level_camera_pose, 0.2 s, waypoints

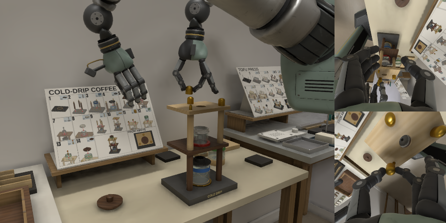R 71 84 825, -9 100 1, 99 9 -11, 19, tips 0 -19 144, 23 82 144, 0 18 146, -23 84 143. L -108 105 758, 32 92 20, -53 0 85, 50, tips 0 35 145, 23 -33 146, 0 -33 147, -23 -33 147. Base. Camera 466, 0 20 98, 100 1 0
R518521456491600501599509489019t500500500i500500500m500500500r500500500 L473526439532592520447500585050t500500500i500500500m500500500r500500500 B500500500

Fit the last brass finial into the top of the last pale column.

R519526453491600501599509486004t500508497m500487496r500504496 L473526440532593520447500585050
